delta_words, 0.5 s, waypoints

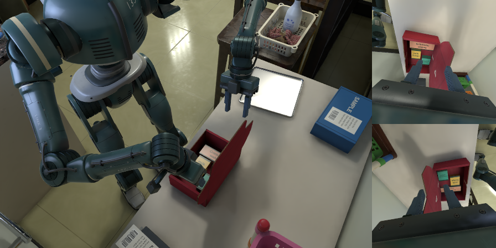R -10 782 372, 28 95 11, -80 17 57, 45. L 133 787 613, -4 92 -39, 82 -19 -55, 54. Base. Camera 1734, -3 81 58, 100 4 0

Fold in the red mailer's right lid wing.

R right 62 down 39 near 48 tipaway 6 tipleft 3 L right 25 down 19 near 48 tipnear 8 cw 3 tipleft 17 close 6 B500500500
